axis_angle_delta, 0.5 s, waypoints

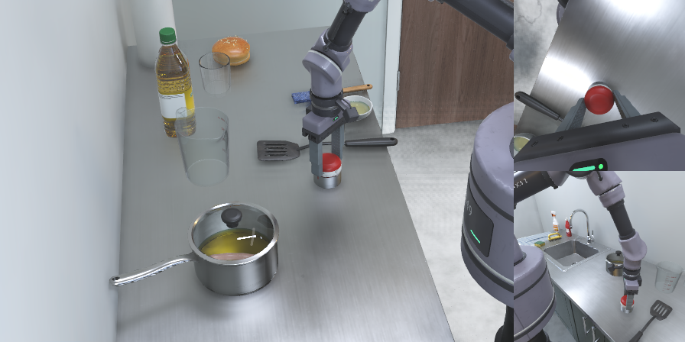R 385 -327 54, 0 0 -100, 73 68 0, 61. Camera 612 1128 1254, -4 -77 -64, -99 10 -6

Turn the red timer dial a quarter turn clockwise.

position: 0.1 0.0 -0.5; rotation: 0.00 0.00 -1.00 40.8; gripper: 5.1
